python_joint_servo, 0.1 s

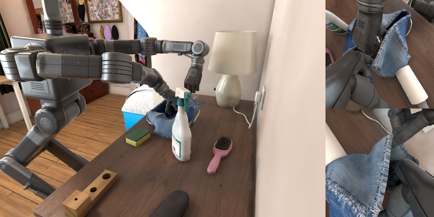R joints 94 0 -110 83 -132 70 -85, 538 94 48, 7 -2 -100, 100 6 7, 38, tips 15 10 113, 15 83 114, 6 44 74, -10 40 66, -22 39 59. L joints 95 19 -90 44 106 -93 -83, 596 191 133, 4 38 -92, 34 86 37, 67, tips 15 12 123, 16 -97 126, 6 -43 75, -10 -40 66, -21 -39 60. Torso joints 238. Base. Camera 615 -794 472, -15 90 -40, 99 16 -2
right.servo_j([1.640, -0.005, -1.920, 1.440, -2.312, 1.214, -1.485])
right.gripper.move(0.038)
right.move_thumb(0.015, 0.010, 0.113)
right.move_index(0.015, 0.083, 0.114)
right.move_middle(0.006, 0.044, 0.074)
right.move_ring(-0.010, 0.040, 0.066)
right.move_little(-0.022, 0.039, 0.059)
left.servo_j([1.663, 0.335, -1.577, 0.775, 1.845, -1.629, -1.453])
left.gripper.move(0.067)
left.move_thumb(0.015, 0.012, 0.123)
left.move_index(0.016, -0.097, 0.126)
left.move_middle(0.006, -0.043, 0.075)
left.move_ring(-0.010, -0.040, 0.066)
left.move_little(-0.021, -0.039, 0.060)
torso.move(0.238)
base.move(0.000, 0.000, 0.000)

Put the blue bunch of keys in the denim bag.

right.servo_j([1.645, -0.010, -1.914, 1.435, -2.301, 1.229, -1.480])
right.move_index(0.015, 0.084, 0.114)
right.move_ring(-0.010, 0.041, 0.066)
right.move_little(-0.021, 0.039, 0.059)
left.gripper.move(0.066)
left.move_index(0.016, -0.095, 0.127)
left.move_middle(0.006, -0.044, 0.075)
